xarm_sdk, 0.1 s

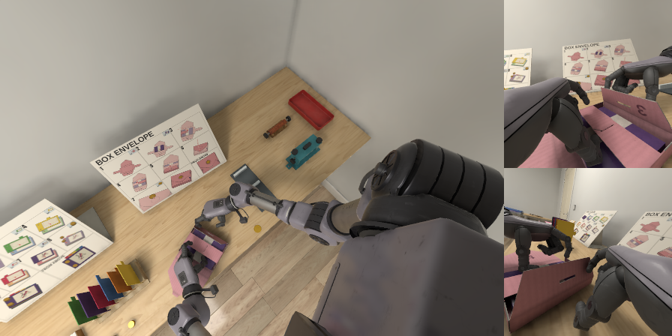R 406 -82 831, 9 53 -84, 83 43 36, 36, tips 15 11 115, 24 81 115, 5 43 74, -11 40 66, -27 38 59. L 396 19 833, 22 -64 -74, -88 19 -43, 38, tips 15 -9 113, 24 -82 115, 5 -43 74, -11 -40 66, -27 -38 60. Base. Camera 188 -50 1768, 18 -33 -93, -87 -49 0
right.set_servo_cartesian([406.1, -82.0, 831.4, 156.8, -23.9, 127.0])
right.set_gripper_position(321)
right.move_thumb(15.5, 11.0, 114.8)
right.move_index(23.9, 81.2, 115.4)
right.move_middle(5.0, 43.1, 73.9)
right.move_ring(-11.3, 39.9, 65.8)
right.move_little(-27.0, 37.5, 59.4)
left.set_servo_cartesian([395.6, 19.2, 832.5, -149.5, -31.2, -119.5])
left.set_gripper_position(339)
left.move_thumb(14.7, -9.3, 112.8)
left.move_index(23.9, -81.9, 115.4)
left.move_middle(5.0, -43.3, 74.3)
left.move_ring(-11.3, -40.1, 66.3)
left.move_little(-27.1, -37.8, 59.8)
base.move(0.0, 0.0, 0.0)

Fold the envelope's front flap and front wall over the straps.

right.set_servo_cartesian([405.8, -63.8, 828.3, 158.4, -24.1, 126.3])
right.set_gripper_position(322)
right.move_thumb(16.1, 11.4, 115.0)
right.move_index(24.0, 82.4, 115.7)
right.move_middle(5.0, 43.4, 73.3)
right.move_ring(-11.5, 39.9, 65.9)
right.move_little(-27.2, 37.5, 59.2)
left.set_servo_cartesian([392.7, 20.8, 829.4, -149.3, -30.9, -119.8])
left.set_gripper_position(401)
left.move_thumb(9.9, -2.0, 112.1)
left.move_index(23.6, -82.0, 115.4)
left.move_middle(5.0, -43.3, 74.8)
left.move_ring(-11.3, -40.1, 65.7)
left.move_little(-27.1, -37.8, 60.2)
base.move(0.0, 0.2, 0.0)
